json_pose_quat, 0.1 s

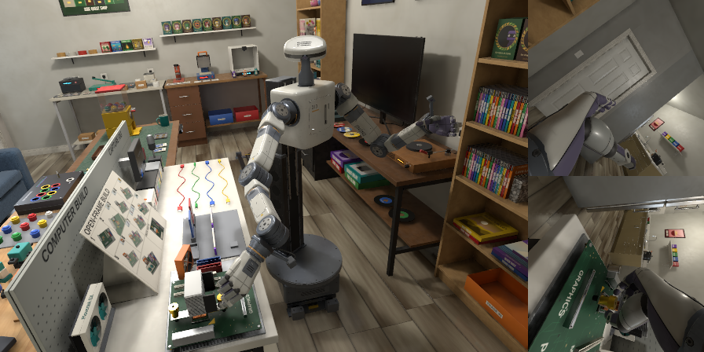R 455 -838 62, -56 -48 -67, 64 -76 0, 19, tips 15 23 124, 15 71 125, 6 43 73, -10 41 63, -22 39 59. L 621 32 352, -2 -98 17, -98 -1 -19, 96, tips 15 12 123, 21 -106 124, 4 -106 125, -13 -107 122, -28 -104 102. Base. Camera 1053 -1179 740, -68 59 -43, 68 73 -8
{"right": {"position": [0.455, -0.838, 0.062], "rotation": [0.141, 0.859, 0.313, -0.380], "gripper": 0.019, "thumb": [0.015, 0.023, 0.124], "index": [0.015, 0.071, 0.125], "middle": [0.006, 0.043, 0.073], "ring": [-0.010, 0.041, 0.063], "little": [-0.022, 0.039, 0.059]}, "left": {"position": [0.621, 0.032, 0.352], "rotation": [0.492, 0.403, -0.502, 0.586], "gripper": 0.096, "thumb": [0.015, 0.012, 0.123], "index": [0.021, -0.106, 0.124], "middle": [0.004, -0.106, 0.125], "ring": [-0.013, -0.107, 0.122], "little": [-0.028, -0.104, 0.102]}, "base": [0.000, 0.000, 0.000]}

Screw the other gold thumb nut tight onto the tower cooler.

{"right": {"thumb": [0.016, 0.024, 0.124], "index": [0.014, 0.071, 0.125], "middle": [0.006, 0.044, 0.074], "ring": [-0.010, 0.041, 0.065]}}
